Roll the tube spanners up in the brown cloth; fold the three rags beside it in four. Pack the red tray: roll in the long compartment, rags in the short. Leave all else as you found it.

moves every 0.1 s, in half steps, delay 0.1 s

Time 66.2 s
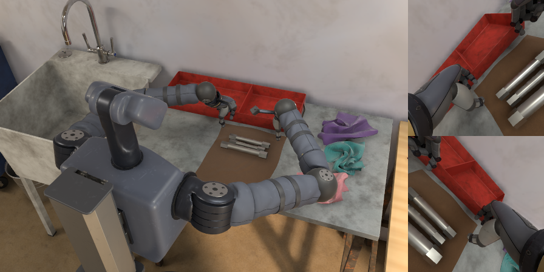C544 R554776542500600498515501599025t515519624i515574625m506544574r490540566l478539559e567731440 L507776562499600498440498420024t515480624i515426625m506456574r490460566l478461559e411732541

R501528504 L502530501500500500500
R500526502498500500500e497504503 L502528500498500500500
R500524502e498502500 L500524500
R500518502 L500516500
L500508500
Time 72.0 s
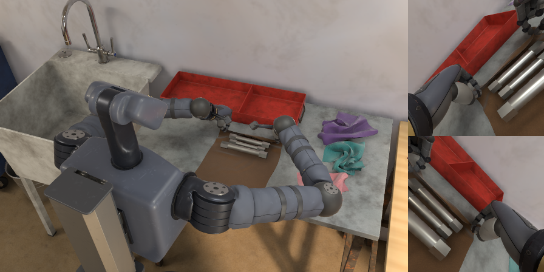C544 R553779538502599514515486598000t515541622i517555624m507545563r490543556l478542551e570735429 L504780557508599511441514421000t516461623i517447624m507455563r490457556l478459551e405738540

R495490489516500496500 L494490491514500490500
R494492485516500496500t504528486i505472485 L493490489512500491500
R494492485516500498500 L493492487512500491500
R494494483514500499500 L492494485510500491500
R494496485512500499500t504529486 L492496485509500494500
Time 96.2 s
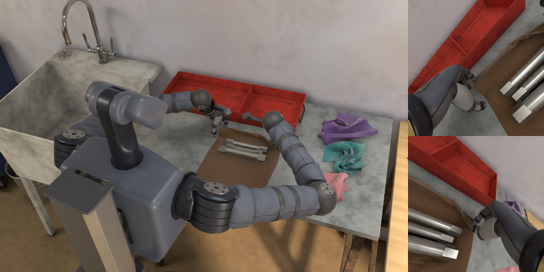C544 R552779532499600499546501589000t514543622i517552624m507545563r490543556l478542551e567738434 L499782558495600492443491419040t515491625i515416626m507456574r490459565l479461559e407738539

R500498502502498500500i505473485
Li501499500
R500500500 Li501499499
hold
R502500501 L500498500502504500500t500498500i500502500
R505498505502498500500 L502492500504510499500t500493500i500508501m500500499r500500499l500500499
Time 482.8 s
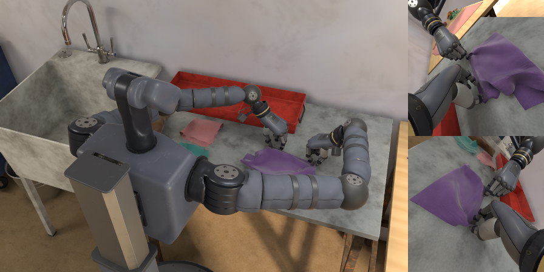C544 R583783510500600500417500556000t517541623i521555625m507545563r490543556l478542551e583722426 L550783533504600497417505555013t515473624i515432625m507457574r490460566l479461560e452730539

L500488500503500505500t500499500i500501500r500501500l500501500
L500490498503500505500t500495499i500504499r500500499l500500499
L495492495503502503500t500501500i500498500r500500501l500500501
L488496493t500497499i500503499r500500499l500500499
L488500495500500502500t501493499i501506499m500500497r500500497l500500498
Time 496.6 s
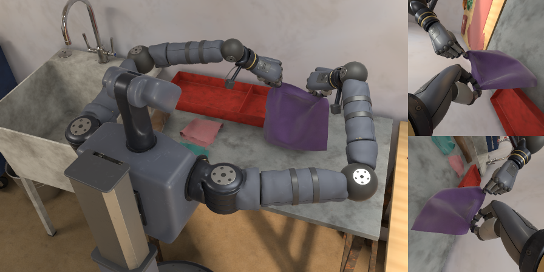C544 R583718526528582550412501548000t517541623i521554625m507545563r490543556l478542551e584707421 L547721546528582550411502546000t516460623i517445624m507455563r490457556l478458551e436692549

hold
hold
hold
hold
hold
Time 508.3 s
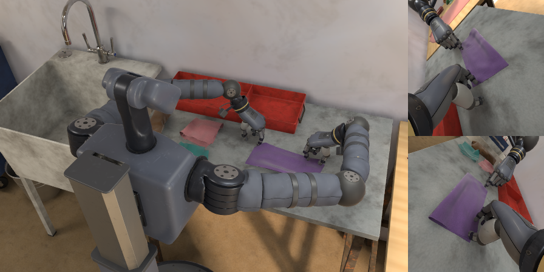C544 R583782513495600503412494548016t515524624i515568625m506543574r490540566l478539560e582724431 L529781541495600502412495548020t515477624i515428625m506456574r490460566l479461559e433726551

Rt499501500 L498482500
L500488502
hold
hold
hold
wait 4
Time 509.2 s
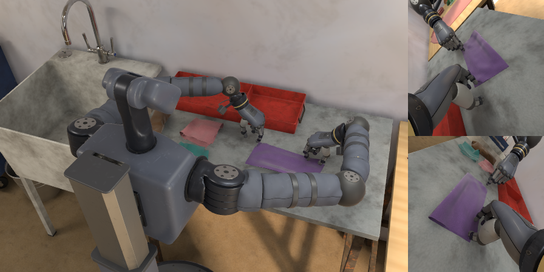C544 R583782513495600503412494548016t515525624i515568625m506543574r490540566l478539560e582724431 L529778541495600502412495548020t515477624i515428625m506456574r490460566l479461559e433724552

R498500500i500501500 L494492501
R498494500498500500500t500499500i500502500 L484482504497498497500
R496488499498500499500t500499500 L479476505497498495500
R494486499t500498500i500502500 L477476506497498497500
R493486498500500498500 L474474504499496496500
R493486498499500496500t501497500i500503500 L472472505499496496500e466484512
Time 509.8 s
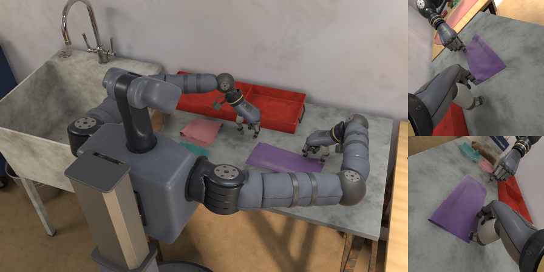C544 R582780513496600502412496548018t514524624i515570625m506543574r490540566l478539560e583723430 L524773542498600501411498546020t515477624i515428625m506456574r490460566l479461559e425723554

R489488497499498496500 L470472505498496499500e464482511
R483492496t501497500i500503500 L468474504498496499500e467484510
R474494496498500499500t500498500 L466474504500494500500
R466494496498500499500t500497500i500503500 L462474505500494500500
R458494496500500498500 L460476504500492500500
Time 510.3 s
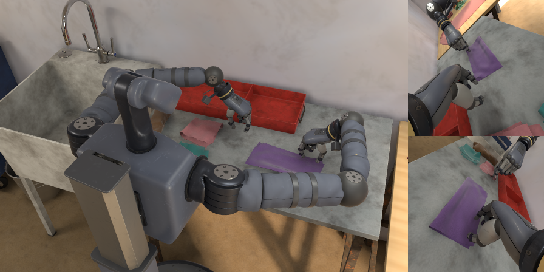C544 R577778512499600500412499547023t515520624i515574626m506543574r490540566l478539560e583721427 L516766543500600500409500542020t515477624i515428625m506456574r490460566l479461559e415718557

R453494495500498498500t500496500i500503500 L460476504500492500500
R452494495500498498500i500503500e502490489 L460476504500492500500
R452496495500500498500t500497500i500503500 L459478502498490500500
R455498494t500497500 L461482501499490502500
R462500495t500498500 L462484503500492502500
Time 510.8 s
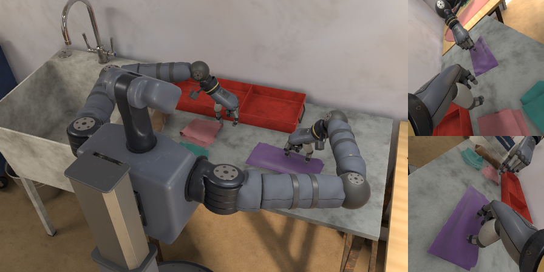C544 R564776510501600500412501547030t515516624i515578626m506543574r490540566l478539560e583720424 L504759544500600499406500534020t515477624i515428625m506456574r490460566l479461559e403715559

R470504495i500501500 L464484503500492500500
R474506496 L463486501500492500500
R476508495 L465488500500492500500
R479510497 L467488500500492500500
R483510498 L471490501500494500500
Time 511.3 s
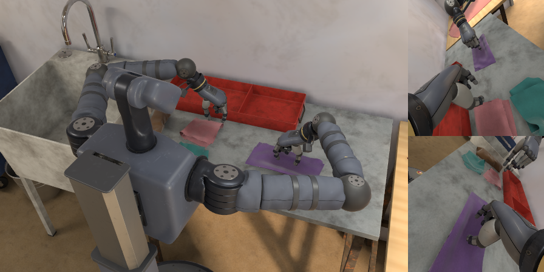C544 R556778509501600500412501547032t515514624i515579626m506543574r490540566l478539560e583720423 L494755545500600500404500526020t515477624i515428625m506456574r490460566l479461559e392713558

R487508497 L475492500500496500500e472486496
R494506499 L485496499e485490497
R498502500
hold
hold
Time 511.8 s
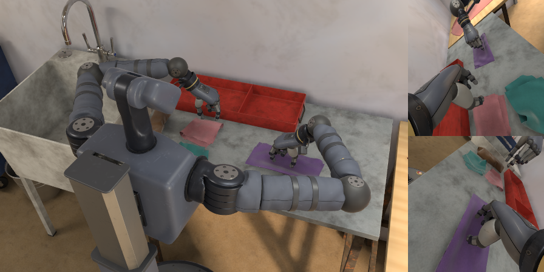C544 R554779509501600499412501547032t515514624i515579626m506543574r490540566l478539560e583721423 L490754545500600500403500524020t515477624i515428625m506456574r490460566l479461559e388711558

R500504500
R502510500500500498500
R502512500
R502510501
hold
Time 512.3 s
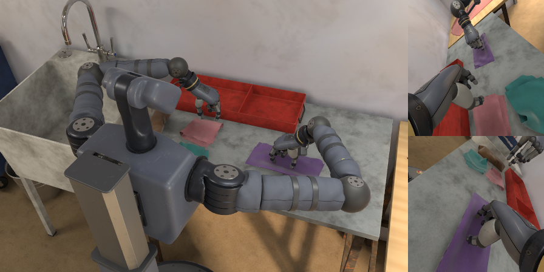C544 R555781509501600499412502547032t515514624i515579626m506543574r490540566l478539560e583722424 L490754545500600500403500524020t515477624i515428625m506456574r490460566l479461559e388711558

R500502500
hold
hold
R500500500
R500504500
R500508500 L498500500
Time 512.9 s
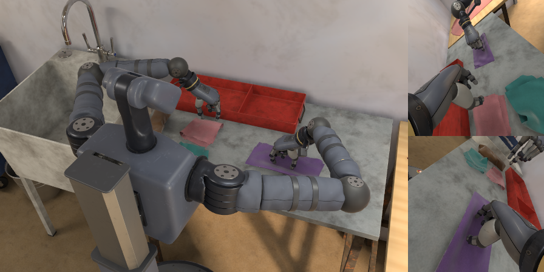C544 R555782509501600499412502547032t515514624i515579626m506543574r490540566l478539560e583722424 L490754545500600500403500524020t515477624i515428625m506456574r490460566l479461559e388711558

R500510500
R500510500t500501500
R503510497t500507499i500493499m500500499r500500499l501500499
R505510497498498499500t501514498i501487498m500500497r500500497l501500497
R505510497t502522496i502479496
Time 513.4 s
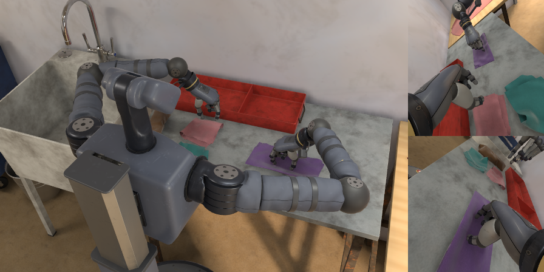C544 R555783509501600499411501546025t515519624i515574625m506543573r490540565l479539559e583722424 L490754545500600500403500524020t515477624i515428625m506456574r490460566l479461559e388711557

R505510497t501522495i502479495m500500497r500500497l501500497
R507508494t501517496i502484496m500500497r500500497l501501497
R505506495i501492498m500500497
R505506497t500503501i500497501m500500497r500500497l500500498
R505508497t500501501i500499501m500500497r500500497l500500498
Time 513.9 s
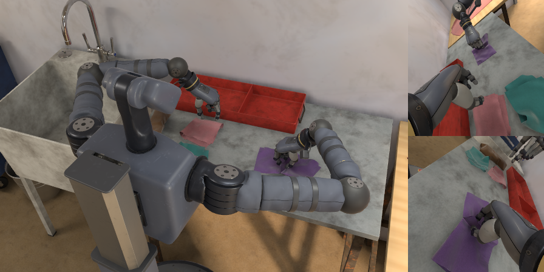C544 R556784508502600499411502546000t516539620i517556621m506543569r490540561l479540555e583722424 L490754545500600500403500524020t515477624i515428625m506456574r490460566l479461559e388711557

R507510494t500500501m500500497l500500498
R509512494i500499501m500500497r500501497l500501498
R509514494i499499501m500500497
R509514494t500501500i500497500m500501498l500501499
R511514493t500509498i501490497r500502499l500501499
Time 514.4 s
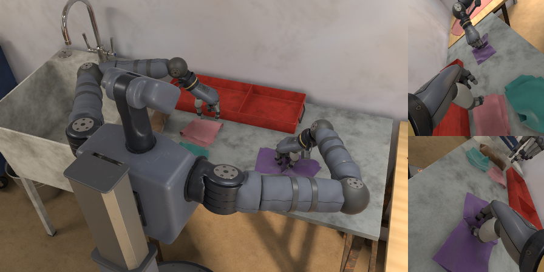C544 R557783508501600500411501546000t516538621i517556623m506544564r490541557l479540552e583722423 L489754545500600500403500524020t515477624i515428625m506456574r490460566l479461559e388711557

R513514493t501512496i502488495
R511512493t501514496i502486495l500501499
R511512493t501514495r499501499
R509514494i502485494
R509514494t501515494i503483493m500501499
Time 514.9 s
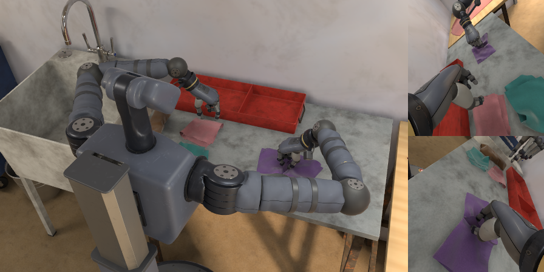C544 R559783507501600500411501546000t516540622i516556623m506544563r490543556l478542551e583722422 L489754545500600500403500524020t515477624i515428625m506456574r490460566l479461559e388711557

R511512493
hold
R507512496
hold
hold
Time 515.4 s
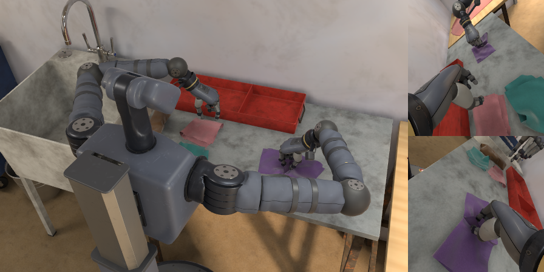C544 R560783507501600499411501546000t516540622i516556623m506545562r490543556l478542551e583722422 L490754545500600500403500524020t515477624i515428625m506456574r490460566l479461559e388711557

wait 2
R503506497
R503498497
R501490498
R500480498
R500476498 L500500500500498500500
R500476500 L500500500
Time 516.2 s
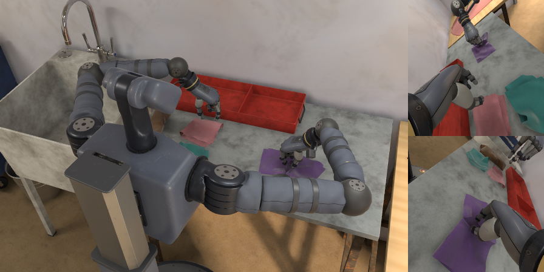C544 R560780506502600499411502546000t516540622i516556624m506545562r490543556l478542551e583721421 L490754545500600500403500523020t515477624i515428625m506456574r490460566l479461559e388711558

R500476500
R500478500i503483493
R500480500
R500484500
R500490500t501516494i503483493
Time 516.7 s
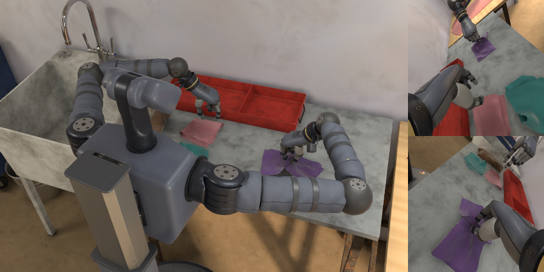C544 R560774506502600499411502546000t516540622i516556624m506545562r490543556l478542551e583720421 L490754545500600500403500523020t515477624i515428625m506456574r490460566l479461559e388711558

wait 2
Rt501517493i503482492
Rt502517493
hold
R500498500
R500490500
R500480500
R500474500
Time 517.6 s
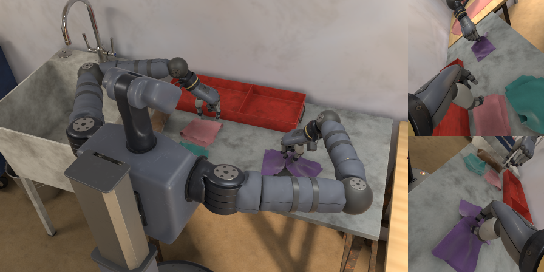C544 R560772506502600499411502546000t516540623i516555624m506545562r490543556l478542551e583719420 L490754545500600500403500523020t515477624i515428625m506456574r490460566l479461559e388711557

R500470500500502502500
R500468502
R500466502
R500464502
R500464500
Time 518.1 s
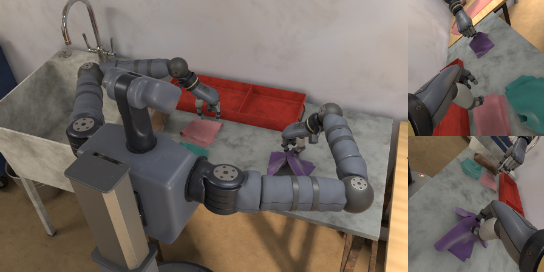C544 R561764506501600499412501547000t516540623i516555624m506545562r490543556l478542551e583717420 L490754545500600500403500523020t515477624i515428625m506456574r490460566l479461559e388711557

R500464500
R500466502502500501500e501486504
R500468502e501484504
R500470500
R500472500
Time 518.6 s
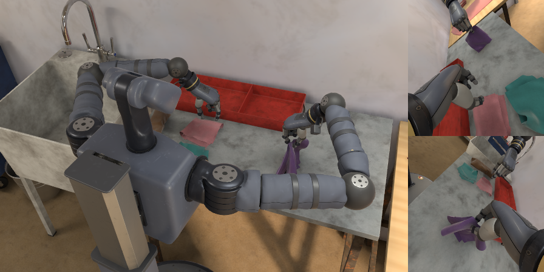C544 R561754507500600500412500547000t516540623i516555624m506545562r490543556l478542551e584713421 L490754545500600500403500523020t515477624i515428625m506456574r490460566l479461559e388711557

R500476502
hold
R500496500
hold
hold
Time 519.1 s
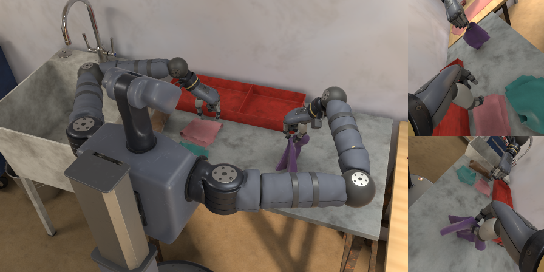C544 R561750507500600500412500547000t516540623i516555624m506545562r490543556l478542551e584713421 L490754545500600500403500523020t515477624i515428625m506456574r490460566l479461559e388711557

hold
hold
hold
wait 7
R507504496501500504500
R515510492503500505500
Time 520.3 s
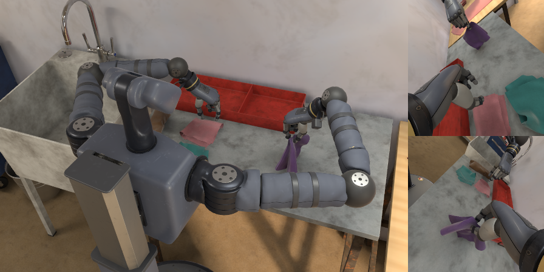C544 R561750507499600500412499547000t516540623i516555624m506545562r490543556l478542551e584713421 L490754545500600500403500523020t515477624i515428625m506456574r490460566l479461559e388711557

R520514489503500505500
R521514487504500507500
R523514486504500507500
R524514488504500507500
R525514486502498508500
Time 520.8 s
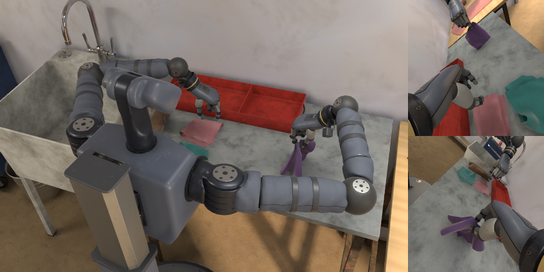C544 R567754504492600504412491547000t516540623i516556624m506545562r490543556l478542551e583715416 L490754545500600500403500523020t515477624i515428625m506456574r490460566l479461559e388711557

R529514485503500505500
R529516485503500505500
R529516485504500507500
R529516483504500507500
R531516482504500507500
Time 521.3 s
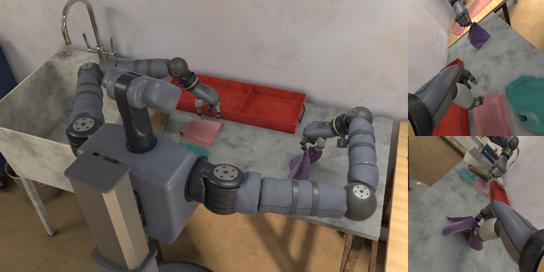C544 R575759499486599508413484546000t516540623i516556624m506545562r490543556l478542551e583717413 L490754545500600500403500523020t515477624i515428625m506456574r490460566l479461559e388711558

R531520484504500507500
R529520485504500507500
R529522483501500506500
R529524485503500505500
R527524485504500507500
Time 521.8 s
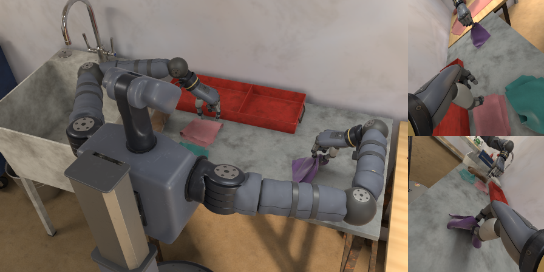C544 R582764495480597510414477545000t516540623i516556624m506545562r490543556l478542551e583718412 L490754545500600500403500523020t515477624i515428625m506456574r490460566l479461559e388711558

R527524485504500507500
R527524485503500505500e501502506
R527522485501500504500
R527522485501500504500
R525524486501500504500
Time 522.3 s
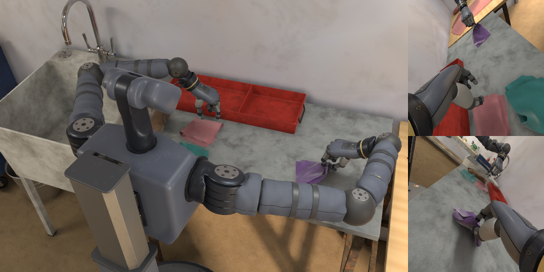C544 R590771491474596513415471545000t516540623i516556624m506545562r490543556l478542551e583721413 L490754545500600500403500523020t515477624i515428625m506456574r490460566l479461559e388711558

R524520488503500503500
R524520488503500503500
R524520488
R522518489500500502500
R520518489
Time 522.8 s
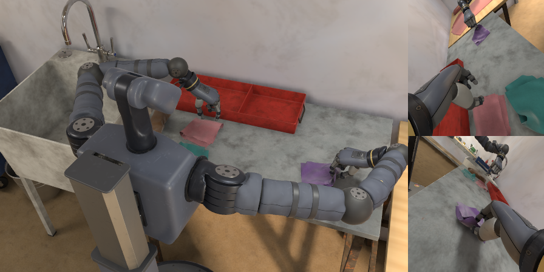C544 R596776488471595515416467544000t516540623i516556624m506545562r490543556l478542551e582723416 L490754545500600500403500523020t515477624i515428625m506456574r490460566l479461559e388711557

R518516489500500502500
R518514489
R514512490
R507508496500500502500
hold
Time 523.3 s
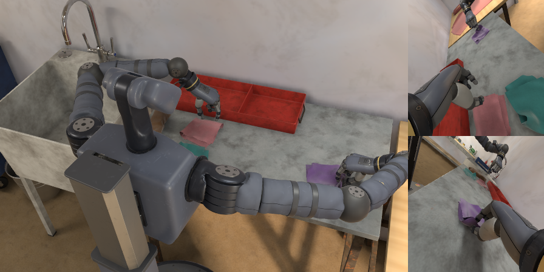C544 R601780485470594516417466544000t516540623i516556624m506545562r490543556l478542551e582725419 L490754545500600500403500523020t515477624i515428625m506456574r490460566l479461559e388711557

hold
hold
R509494494500500498500t501514494i503484493m500500501r500500501l500500501
R516486490t500505498i501493497m500500504r500499502l500500503
R513476493499500494500t499489501i499509501m500499506r500499505l501498506
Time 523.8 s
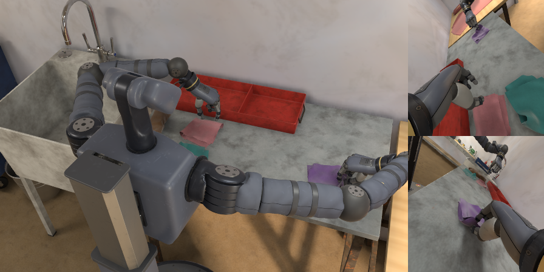C544 R603779484470594516417466544000t516540623i517556624m506545563r490543557l478542552e582725420 L490754545500600500403500523020t515477624i515428625m506456574r490460566l479461559e388711557

R504468499495498489500t499490502i498508502m500499506r500498505l501498507
R500464500492498485500t499482502i498516502m500499504
R498464500493500487500t500489501i499510501m500500502r500500502l501499503
R496466501495500489500t500494500i500506500m500500502r500500502l500500501
R492470502496500491500m500500502r500500502l500500501
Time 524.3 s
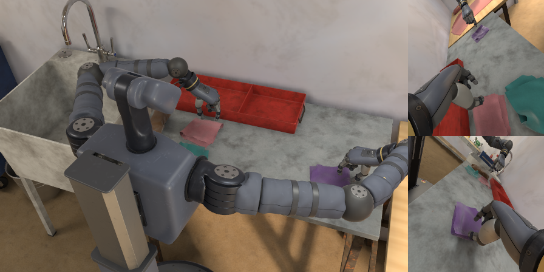C544 R604771483480597511414477545019t515523625i515570626m506544570r490541562l479539559e583721416 L490754545500600500403500523020t515477624i515428625m506456574r490460566l479461559e388711557

R488472503496500491500m500500502r500500502
R485472506496500493500m500500502r500500502e502482489
R481472507496500493500m500500502e502480489
R479474505496500493500r500499501
R475476506496500493500m500500502r500499501
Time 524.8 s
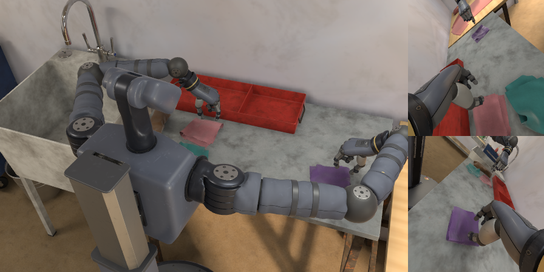C544 R600763485488599507412486545019t515523624i515571626m507544573r490541565l478539560e583716412 L490754545500600500403500523020t515477624i515428625m506456574r490460566l479461559e388711557

R471474509497500495500
R467476510497500495500
R464478511
R462480511499500496500
R464482511499500496500
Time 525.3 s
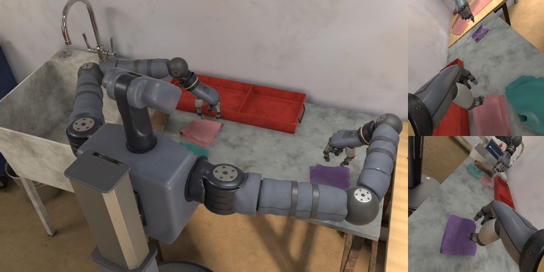C544 R590756488494600504411493546019t515523624i515571626m507544574r490540566l478539560e582714408 L490754545500600500403500523020t515477624i515428625m506456574r490460566l479461559e388711557

R475490506
hold
R500500500
hold
hold
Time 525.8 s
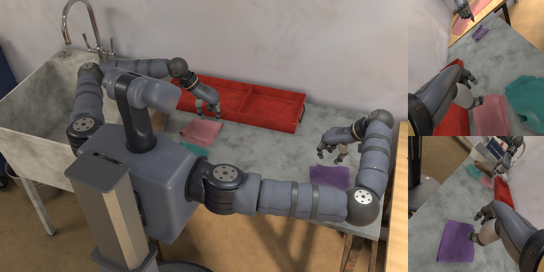C544 R587755488494600503411493546019t515523624i515571626m507544574r490540566l478539560e582714408 L490754545500600500403500523020t515477624i515428625m506456574r490460566l479461559e388711557

hold
R498498500498500499500 L489502497500504500500t500501500
R497498503i500499499 L478504493500506500500t500502500i500499500
R493498504499500496500 L471506493500508498500
R493498504499500496500 L469508493500508498500i500499500
R495496503497500497500 L467508492500508498500i500499500
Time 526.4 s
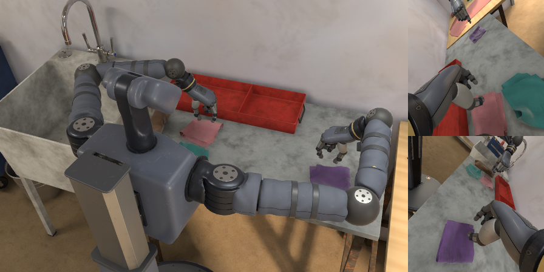C544 R587755489496600502411495546019t515523624i515570625m507544574r490540566l478539560e582713408 L486755544501600500404501527022t514479624i515428626m506456574r490460566l479461559e384712557

R495496503497500497500i500502500 L467510490498508499500t501501500i500499500
R493498504t500505499i500497500m500500499r500500499 L467512490498508499500i500499500
R493498504499502496500t500501500i500499500m499500500r500501500 L466512488499508496500t501502500i500498500
R493498504t500504500i500497500m500500499 L466514486499508496500t500502500
R492498502500500498500t500498500i500501500m500500501r500500501 L464516486500508498500
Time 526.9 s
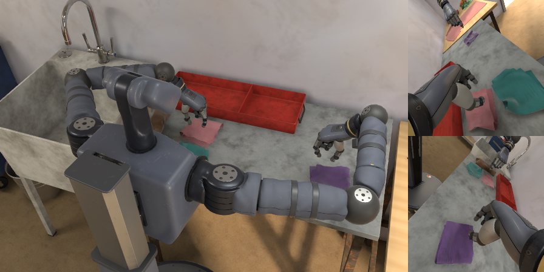C544 R585754490499600500412499547016t515526624i516569625m506544574r490540566l478539560e583713409 L476758540504600499406504535024t515480624i515426626m506456574r490460566l479461559e373716553

R494498501t500499500 L466518486500506498500
R495498503 L465518484498506499500t500501500i500499500
R495498503i499500500 L465520482498506499500
R495498503i499501500 L464522480500506498500t500501500
R495498503t500504500i500497500m500500499r500500499 L462522478500504498500
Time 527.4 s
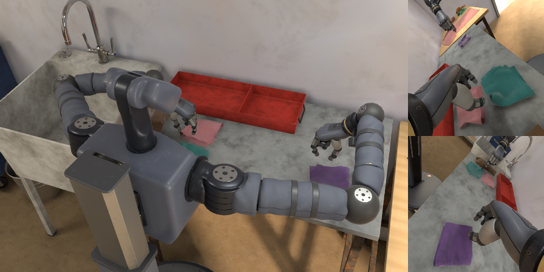C544 R583754491500600500411500546017t515525624i515570625m506544575r490540566l478539560e583713409 L467763536505600497409506540026t515482624i515424626m506456574r490460566l479461559e365718549

R492498502t500500501i500499500 L463524476497504497500t500501500
R494498501t500504499i500496499 L466526477497504497500
R495500503t500499500i500500501 L469526481500504498500i500499500
R495500503t500499500i500500501m500500501 L473528484500504498500
L480528484t500501500
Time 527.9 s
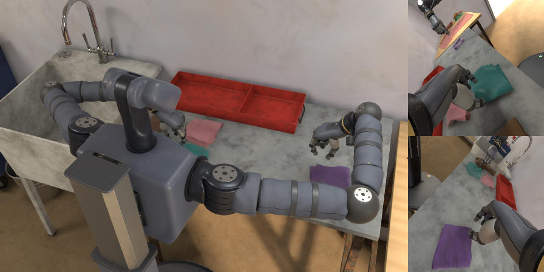C544 R582753492500600500411500546013t515528624i515567625m506544574r490540566l478539560e583713409 L458770531508600496410509544027t515483624i515424626m506456574r490460566l479461559e355720543

R496500501 L487526489e490498492
L492526492
R499500502 L495528495
R499500502 L497530497
L500528498
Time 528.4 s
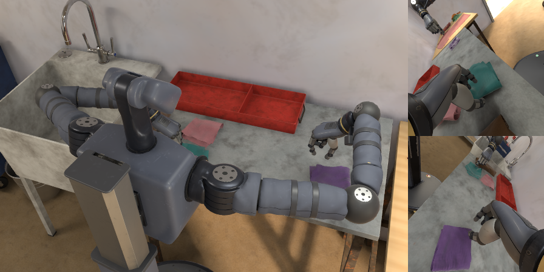C544 R581753492500600500411500546015t515526624i515568626m507544575r490540566l478539560e583713410 L454778528508600496411509545028t515483624i515423626m506456574r490460566l479461559e352721541

R498500500 L501524498
R498500500 L501514498
L500504500
hold
hold
L502502500t500497500i500503500
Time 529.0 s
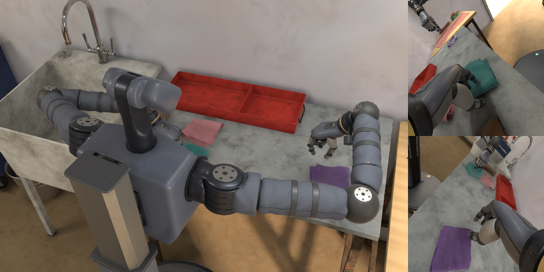C544 R581753492500600500411500546015t515526624i515568626m507544575r490540566l478539560e583713410 L454782527508600496411509545028t515483624i515423626m506456574r490460566l479461559e352723541

L504502499498500499500t500492499i500508499m500500498r500500499l500500499
L506502499497502497500t501484497i501515497m500500497r500500497l500500497
L506502499499500494500t501483497i501515497m500500497
L506500499499500494500t501482496i502517496m500500497r500500497
L505500497i501510498m500500497r500500497l501499498
